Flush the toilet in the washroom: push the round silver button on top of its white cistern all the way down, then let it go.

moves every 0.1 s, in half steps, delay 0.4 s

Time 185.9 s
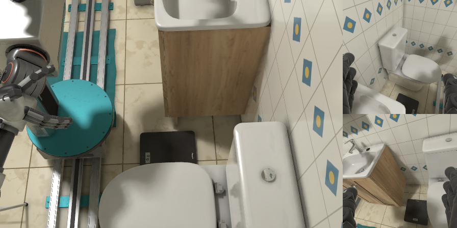C562 R422714379581542540530529409126t500425645i523574647m500574647r477574647e360765325 L485702507537542417408504461126t500576645i523426647m500426647r477426647e459752591

hold
Rt500507503i500496502m500496502r500496502
Rt500532510i500481507m500481507r500481507
Rt500566508i500458510m500458510r500458510
Rt500593493i500446508m500446508r500446508
Rt500593476i500450502m500450502r500450502
Ri500468499m500468499r500468499
Rt500531483i500489499m500489499r500489499
Rt500513492i500498499m500487498r500498499
Rt500507494i500496492m500476490r500496492
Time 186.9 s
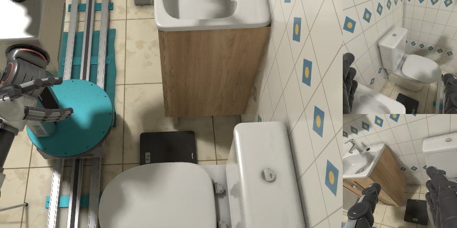C562 R422714379581542540530529409049t500474656i523541657m500541657r477541657e360765325 L485702507537542417408504461126t500576645i523426647m500426647r477426647e459752591

Rt500492500i500492475m500478472r500492475
Rt500485499i500498458m500482457r500498458
Rt500484500i500505463m500487459r500505463
Rt500484502i500510476m500487468r500510476
Rt500491500
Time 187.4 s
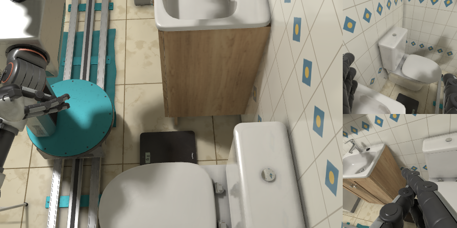C562 R422714379581542540530529409000t500517645i523510654m500527657r477510654e360765325 L485702507537542417408504461126t500576645i523426647m500426647r477426647e459752591

Rt500494500m500501496
Rt500497500i500502499m500499496r500502499
R513506499498502501500t500499500m500499496
R531512497497502502500t500499501m500499497
R552520493496504505500t500500501m500499498
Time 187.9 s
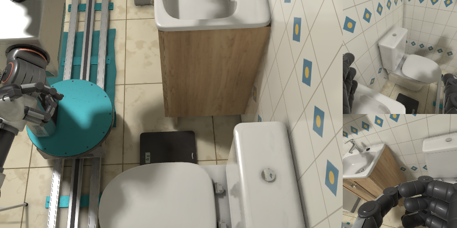C562 R422714379581542540530529409000t500502645i523509610m500513614r477509610e360765325 L485702507537542417408504461126t500576645i523426647m500426647r477426647e459752591

R569528490494506506500t500500501
R584534488493508507500t500501501m500499499
R596538488491510508500e522474491
R600542487491510508500t500501500m500499500e531472490
R602542486491510508500
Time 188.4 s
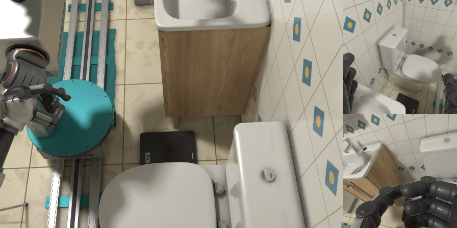C562 R429716378581545538528528408000t500499644i523511609m500513609r477511609e360764325 L485702507537542417408504461126t500576645i523426647m500426647r477426647e459752591

R602542486491512508500
R602542486491512508500
R602542486491510508500
R602542486491510508500
R602544486491512508500
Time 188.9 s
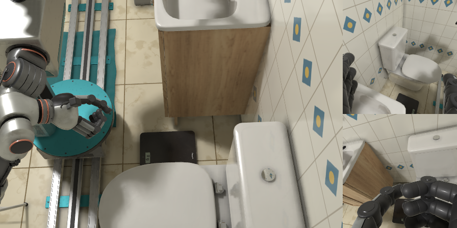C562 R454727374579554528519522404000t500500645i523511609m500511608r477511609e366757322 L485702507537542417408504461126t500576645i523426647m500426647r477426647e459752591

R602544486490512506500
R602544486490510506500
R601544484491510508500
R601544484491512508500
R599546485489512509500
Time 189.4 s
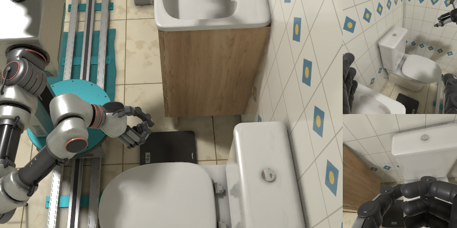C562 R482739370576563516508515402000t500500645i523511609m500511608r477511609e381747320 L485702507537542417408504461126t500576645i523426647m500426647r477426647e459752591

R600548487488510507500e584480521
R602548486490510506500e580482523
R598546484490512506500e581486528
R598550484491512508500e585486534
R598552484491510508500
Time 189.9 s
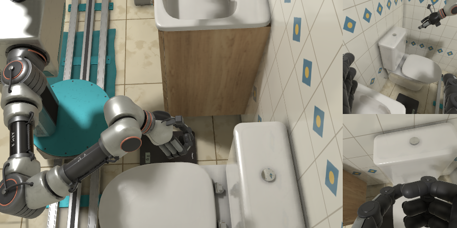C562 R510751366571570504499507400000t500500645i523511609m500511608r477511609e403741322 L485702507537542417408504461126t500576645i523426647m500426647r477426647e459752591

R597554485491510508500
R589552485490510506500
R578548485490508506500
R561540488493508504500
R543532490494506501500
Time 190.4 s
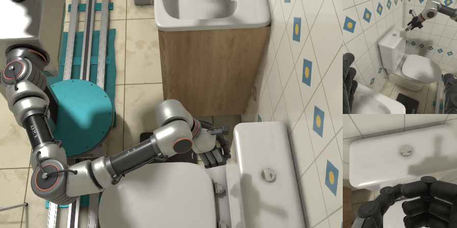C562 R537765362565576492490498401000t500500645i523511609m500511608r477511609e425737330 L485702507537542417408504461126t500576645i523426647m500426647r477426647e459752591

R526522493496504500500
hold
hold
hold
R503500498
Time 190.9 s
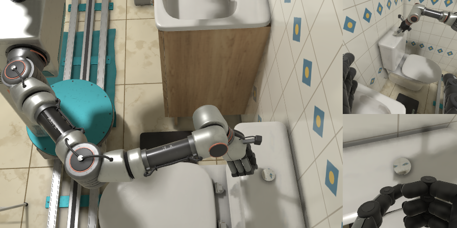C562 R555778358559579482483490402000t500500645i523511609m500511608r477511609e442739341 L485702507537542417408504461126t500576645i523426647m500426647r477426647e459752591

R516502495
R527502495
R537504491
R539508490
R534516493
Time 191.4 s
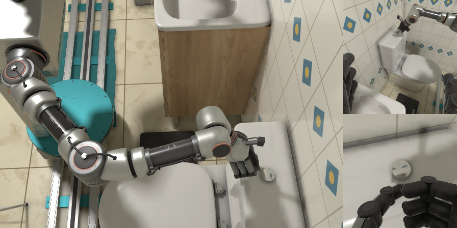C562 R557779357559578481482489402000t500500645i523511609m500511608r477511609e444739342 L485702507537542417408504461126t500576645i523426647m500426647r477426647e459752591

R525522494
R511524495
R503524501
R500522500
R500520500
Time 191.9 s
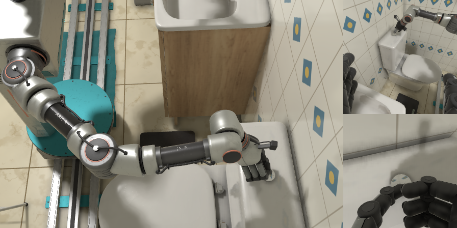C562 R566781355559579481483489402000t500500645i523511609m500511608r477511609e450740349 L485702507537542417408504461126t500576645i523426647m500426647r477426647e459752591

R500518500
R499516498
R499516498
R499516498
hold
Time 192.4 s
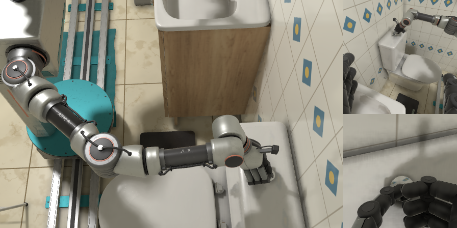C562 R567787355559578481482489402000t500500645i523511609m500511608r477511609e451743349 L485702507537542417408504461126t500576645i523426647m500426647r477426647e459752591

Rt500498502
Rt500497502
hold
Rt500496502
R500514496t500496503
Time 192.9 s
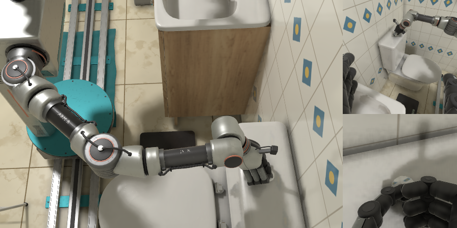C562 R567789355560578481482489402000t500502644i523511609m500511608r477511609e451744349 L485702508537542417408504461126t500576645i523426647m500426647r477426647e459752591

R500516496
R500518496t500495503
R501520497
R500522496t500494503
hold
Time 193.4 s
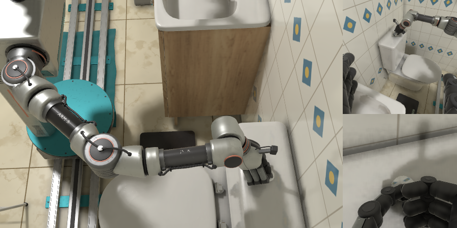C562 R567789355560578481482489402000t500502644i523511609m500511608r477511609e451744349 L485702508537542417408504461126t500576645i523426647m500426647r477426647e459752591

Rt500493504
hold
Rt500492504
R500516496t500492505
R500502496t500491505
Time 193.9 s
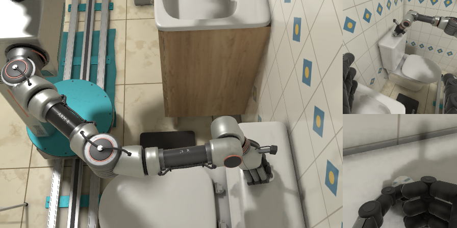C562 R567789355560578481483489402000t500502644i523511609m500511608r477511609e451744349 L484702508537542417408504461126t500576645i523426647m500426647r477426647e459752591

R496480498
R491454501t500492504
R484436508
R471422511t500502498
R458420512t500505497
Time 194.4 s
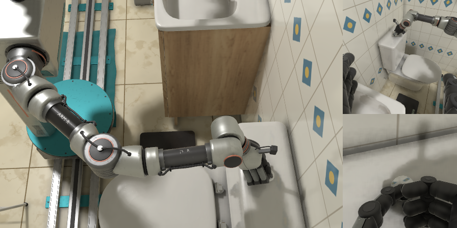C562 R567788355560578481482489402000t500501645i523511609m500511608r477511609e451743349 L485702508537542417408504461126t500576645i523426647m500426647r477426647e459752591

R447426517t500506497e468464475
R441436518e461470472
R439446519e463478474
R443456519
R454470517
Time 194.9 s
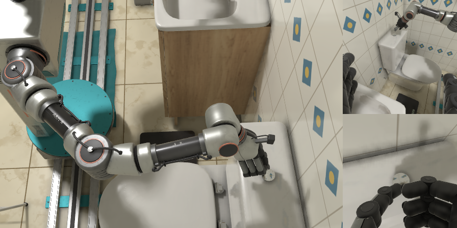C562 R561771357559578481482489402000t500496647i523511609m500511608r477511609e447736346 L485702507537542417408504461126t500576645i523426647m500426647r477426647e459752591

R467482511
R483492506
hold
hold
hold
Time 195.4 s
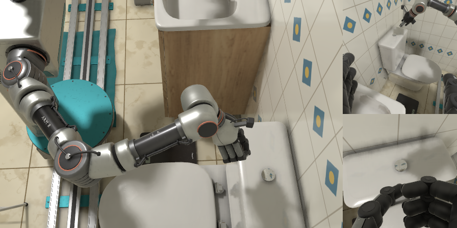C562 R546757361559578480482489402000t500500646i523511609m500511608r477511609e437731339 L485702507537542417408504461126t500576645i523426647m500426647r477426647e459752591

R500500500t500495502i500501505m500501505r500501505
Rt500476507i500511523m500511523r500511523
Rt500455507i500536537m500536537r500536537
Rt500440501i500553532m500553532r500553532
Rt500444495i500548517m500548517r500548517
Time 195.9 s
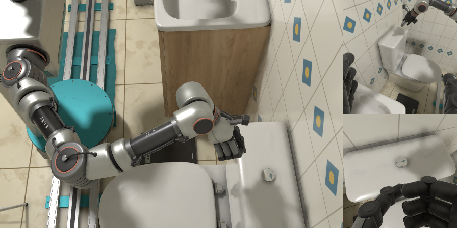C562 R543756362559578481482489402000t500500646i523511609m500511608r477511609e436731338 L485702507537542417408504461126t500576645i523426647m500426647r477426647e459752591

Rt500459492
Ri500512499r500512499
Ri500507498m500507498r500507498
Rt500496498i500504499m500505499r500504499
Ri500503499r500503499
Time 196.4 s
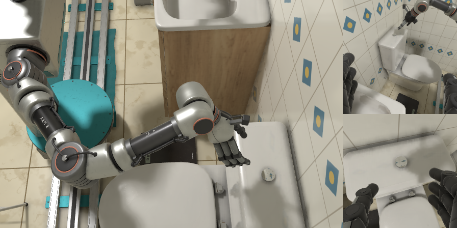C562 R543756362559578481482489402094t500448652i523559648m500559648r477559648e436731338 L485702507537542417408504461126t500576645i523426647m500426647r477426647e459752591

hold
hold
hold
hold
hold
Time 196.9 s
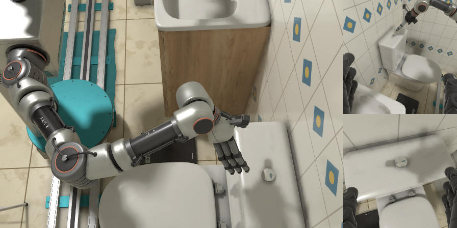C562 R543756362559578481482489402126t500425646i523574647m500574647r477574647e436731338 L485702507537542417408504461126t500576645i523426647m500426647r477426647e459752591

hold
hold
hold
hold
hold
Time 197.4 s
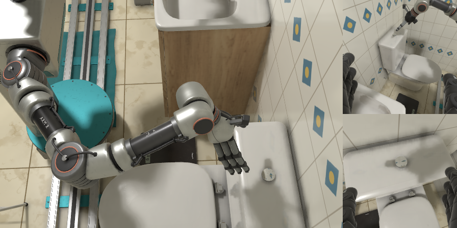C562 R543756362559578481482489402126t500424645i523574647m500574647r477574647e436731338 L485702507537542417408504461126t500576645i523426647m500426647r477426647e459752591

hold
hold
hold
hold
hold
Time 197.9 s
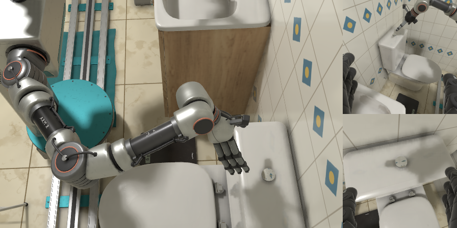C562 R543756362559578481482489402126t500424645i523574647m500574647r477574647e436731338 L485702507537542417408504461126t500576645i523426647m500426647r477426647e459752591

done
